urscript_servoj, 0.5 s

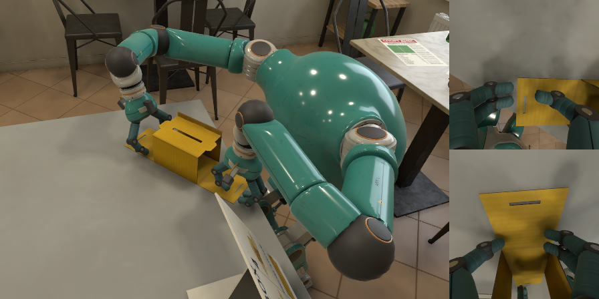R joints 115 67 -57 101 -66 95 34, 494 -117 14, -21 28 -94, -86 -50 4, 60, tips 0 -39 137, 12 38 138, -12 38 139. L joints 125 73 -63 136 -73 91 35, 379 124 9, 5 -6 -100, 51 -85 8, 30, tips 0 24 130, 12 -23 131, -12 -23 130. Torso joints 237. Base. Camera 699 589 639, -39 -65 -66, -89 46 8
servoj([2.0059, 1.1648, -0.9969, 1.7549, -1.1565, 1.6565, 0.5992]) # right
rq_move(134) # right
set_thumb([0.000, -0.039, 0.137]) # right
set_index([0.012, 0.038, 0.138]) # right
set_middle([-0.012, 0.038, 0.139]) # right
servoj([2.1885, 1.2686, -1.0945, 2.3694, -1.2775, 1.5959, 0.6026]) # left
rq_move(195) # left
set_thumb([0.000, 0.024, 0.130]) # left
set_index([0.012, -0.023, 0.131]) # left
set_middle([-0.012, -0.023, 0.130]) # left
set_torso([0.237])
set_base([0.000, 0.000, 0.0000])

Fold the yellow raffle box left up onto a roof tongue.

servoj([1.9887, 1.1662, -1.0014, 1.7616, -1.1656, 1.6406, 0.5901]) # right
rq_move(133) # right
set_thumb([0.000, -0.039, 0.138]) # right
set_index([0.012, 0.038, 0.141]) # right
servoj([2.1670, 1.2600, -1.1077, 2.3606, -1.3035, 1.5915, 0.5849]) # left
set_thumb([0.000, 0.024, 0.129]) # left
set_middle([-0.012, -0.022, 0.131]) # left
